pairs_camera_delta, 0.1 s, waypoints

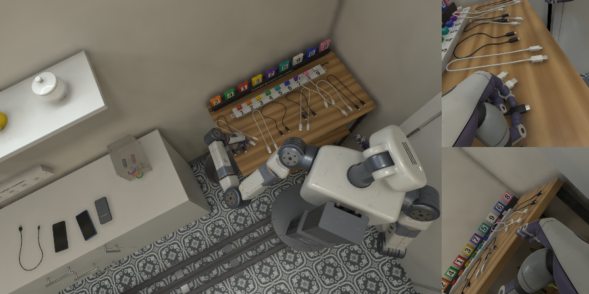R 666 -6 1413, -91 -34 22, 39 -89 23, 96, tips 15 -12 123, 21 106 124, 4 106 125, -13 107 122, -28 104 102. L 125 13 1507, 38 60 70, -79 61 -9, 2, tips 18 -34 106, 19 -58 108, 6 -44 69, -9 -40 61, -20 -39 55. Base. Camera 2256, -13 -31 -94

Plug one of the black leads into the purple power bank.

R: position x=-1 y=+0 z=+0 rotation rx=+0.3 ry=+0.3 rz=-0.6 ring ring_x=+0 ring_y=+0 ring_z=+0 | L: position x=+2 y=-28 z=-29 rotation rx=+4.8 ry=-3.4 rz=+0.5 grip=-1 thumb thumb_x=+0 thumb_y=-4 thumb_z=-2 index index_x=+1 index_y=+6 index_z=-3 middle middle_x=+0 middle_y=+0 middle_z=-3 ring ring_x=-1 ring_y=+0 ring_z=-2 little little_x=+0 little_y=+0 little_z=-2 | base forward=+0 left=+0 turn_left=+0.0
